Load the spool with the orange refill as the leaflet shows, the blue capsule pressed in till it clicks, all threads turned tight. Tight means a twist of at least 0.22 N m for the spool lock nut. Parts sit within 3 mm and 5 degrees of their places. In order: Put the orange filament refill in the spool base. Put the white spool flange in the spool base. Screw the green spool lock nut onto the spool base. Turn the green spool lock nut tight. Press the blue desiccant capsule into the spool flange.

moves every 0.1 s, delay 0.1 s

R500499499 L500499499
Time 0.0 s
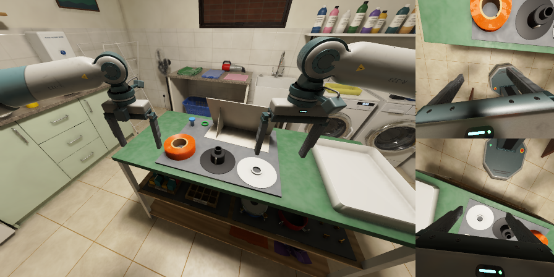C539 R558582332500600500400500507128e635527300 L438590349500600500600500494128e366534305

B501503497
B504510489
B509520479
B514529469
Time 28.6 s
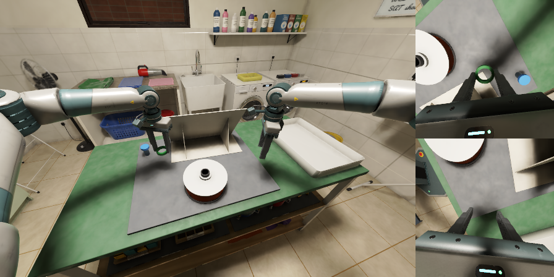C539 R562615369500600500519500598070e623532312 L450619371500600500400500500055e382541320

L564501467500450500500
L565501467500450500500
L566501467500449499500e547490522
L566502467500449499500
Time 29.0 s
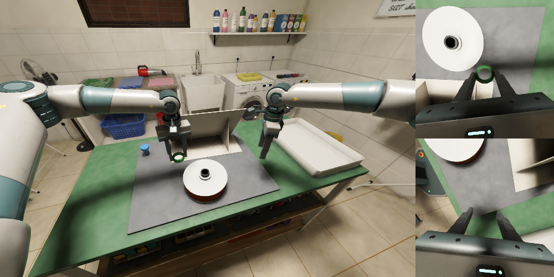C539 R562615369500600500519500598070e623532312 L472620360500600500417500445055e395538328

L563503469500451499500
L557505472500456500500
L546506477500464499500
L533507483500474499500
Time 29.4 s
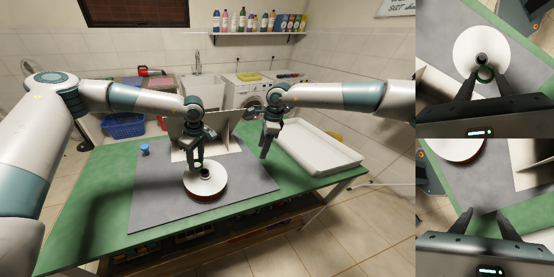C539 R562615369500600500519500598070e623532312 L493622351499600501459500409055e411536334

L519506489500484499500
L509504494
L503502497500496500500
hold
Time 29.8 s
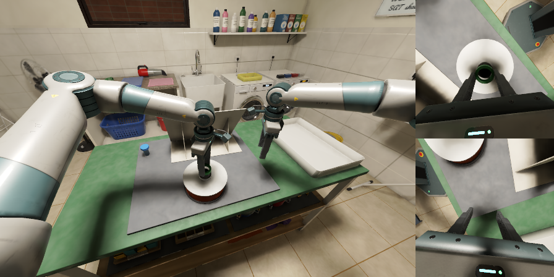C539 R562615369500600500519500598070e623532312 L497624349500600500469500405055e415536336

hold
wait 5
L499499500
hold
hold
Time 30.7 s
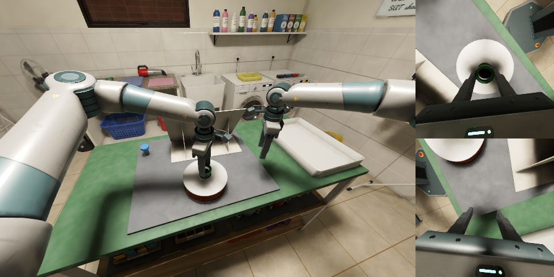C539 R562615369500600500519500598070e623532312 L497624349500600500470500405055e416536336

hold
L499500498
L499501498
L499503498
L499504499
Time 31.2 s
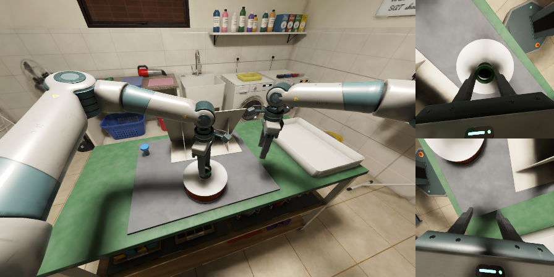C539 R562615369500600500519500598070e623532312 L497624349500600500470500405055e416536336

L499505499
L499505499
L499504498
L499503498
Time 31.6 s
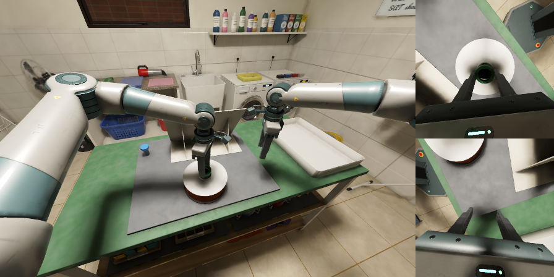C539 R562615369500600500519500598070e623532312 L497626349499600501470501405055e416538336

hold
hold
L500501499500524500500
L500501499500548500500e499506501
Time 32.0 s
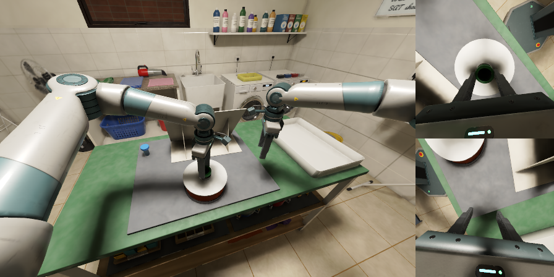C539 R562615369500600500519500598070e623532312 L497626349500600500469500405054e416538336

L500501499500566500500
L500501499500572500500
L500501499499574500500
L500501499499575500500e498508501
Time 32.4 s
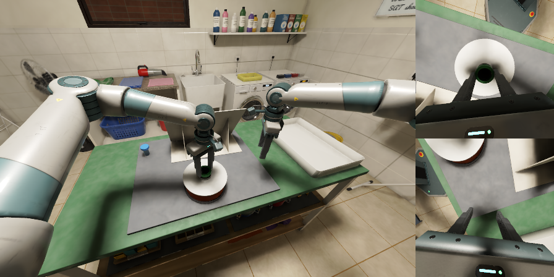C539 R562615369500600500519500598070e623532312 L497627349500600501408500460054e415540336

L499501499500575500500
L499501499500575500500
L499501498500574500500
L499501498500574500500
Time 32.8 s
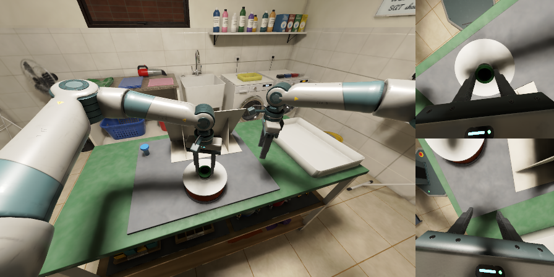C539 R562615369500600500519500598070e623532312 L497626349500600500410500544054e414543337

L499501498500574500500e500506501
L499501499500575500500
L498501499500575500500
L498501499500575500500
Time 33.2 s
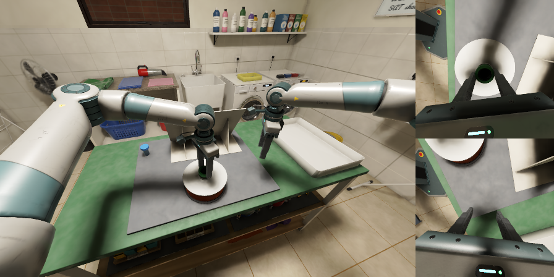C539 R562615369500600500519500598070e623532312 L497627349500600500475500597054e414544337

L498501499500574500500e501506501
L498501499500574500500
L498501499501574500500
L498501500501575500500
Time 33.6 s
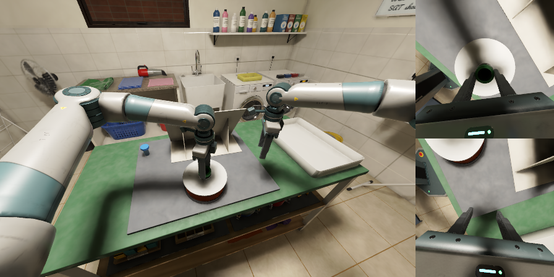C539 R562615369500600500519500598070e623532312 L497627349500600500548500588054e414546337

L498501500501575500500
L498501500501574500500e499505500
L498501500501573500500
L498501500501572500500
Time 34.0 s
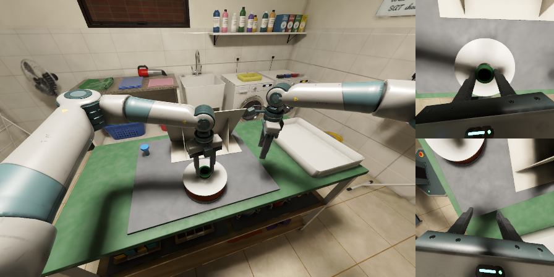C539 R562615369500600500519500598070e623532312 L497627349500600500598500520054e414548337

L499501500500572500500e501505501
L499501500500571500500
L499501500500571500500
L499501500500570500500e499503500
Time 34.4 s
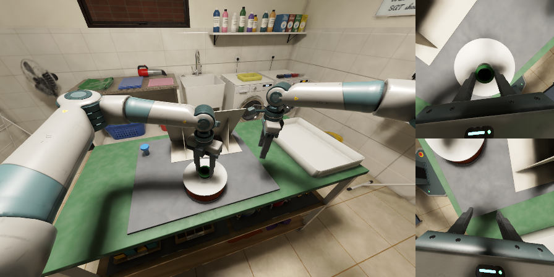C539 R562615369500600500519500598070e623532312 L497627349500600500581500441054e414549337

L499501500500555500500
L499501500500533500500
hold
hold
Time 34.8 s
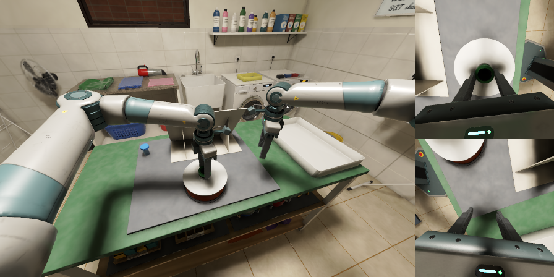C539 R562615369500600500519500598070e623532312 L497627349500600500536500407054e413549337

hold
hold
L499499499
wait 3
L500499499500500500510
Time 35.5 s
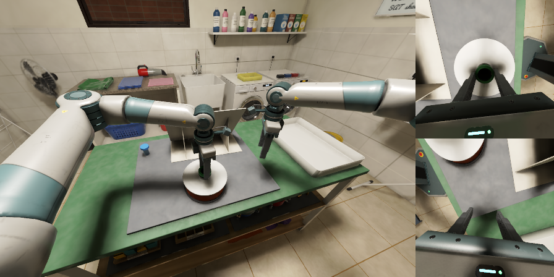C539 R562615369500600500519500598070e623532312 L497627349500600500534500406054e413548337

hold
hold
hold
L499500499500496500500
L500500499500477500500
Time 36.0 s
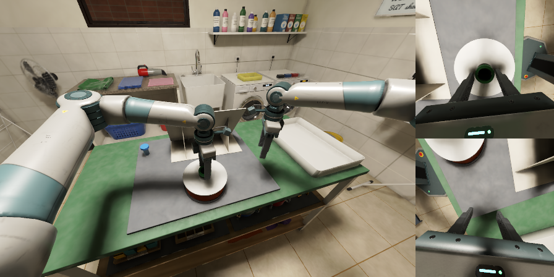C539 R562615369500600500519500598070e623532311 L497627349500600500535500406064e414549337

L500501499500456500500
L500500499501440500500
L500500499501434500500e500498500
L500499499500432499500
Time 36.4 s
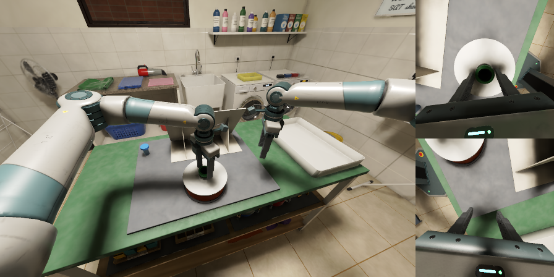C539 R562615369500600500519500598070e623532311 L497627349500600500575500434064e414548337

L500499499500431499500
L499499499500431500500e501497500
L499499499500431500500
L500499499500431500500
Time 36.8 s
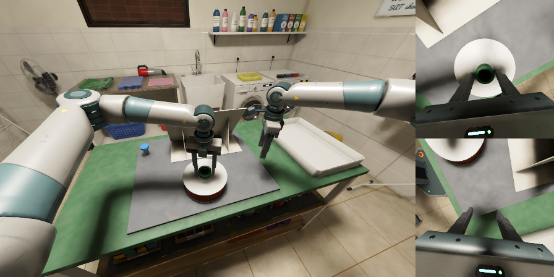C539 R562614369500600500519500598070e623532311 L497627349500600500600500509064e414547337

L500499499500431500500e501496500
L500499499500431500500
L500499499500431500500
L499500499500431500500
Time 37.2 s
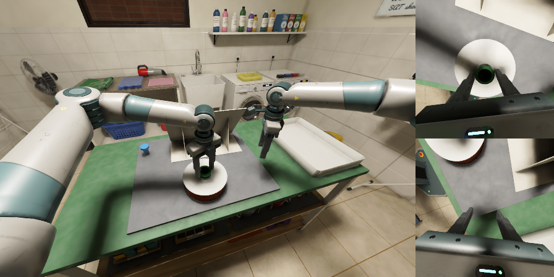C539 R562614369500600500519500598070e623532311 L497627349500600500562500578064e414546337

L499500499500431500500e502496500
L499499499501431500500
L500499499501432500500
L500499499501432500500
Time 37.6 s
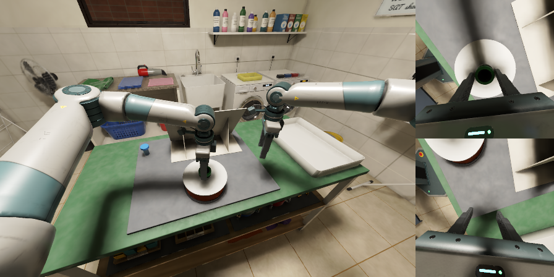C539 R562615369500600500519500598070e623532311 L497627349500600500486500599064e415544337

L499499499500431499500e500496499
L499499499500431499500
L499499499500431500500
L500499499500431500500
